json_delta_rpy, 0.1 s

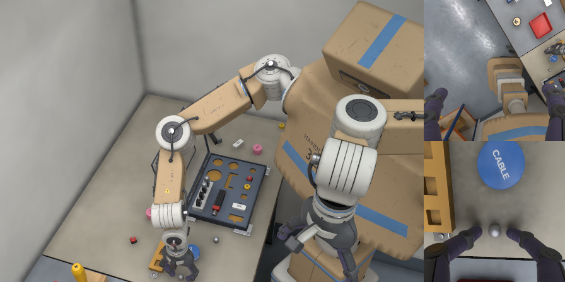R 397 -249 19, 0 0 -100, -52 86 0, 33, tips 0 -25 146, 0 24 147. L 378 143 581, 2 0 -100, 0 -100 0, 126, tips 0 75 146, 0 -74 147. Base. Camera 766 337 1275, -46 -53 -71, -75 66 -1

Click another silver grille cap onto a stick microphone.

{"right": {"grip": 0.24, "thumb": {"thumb_x": 0.0, "thumb_y": 3.0, "thumb_z": 0.0}, "index": {"index_x": 0.0, "index_y": -2.7, "index_z": 0.8}}}
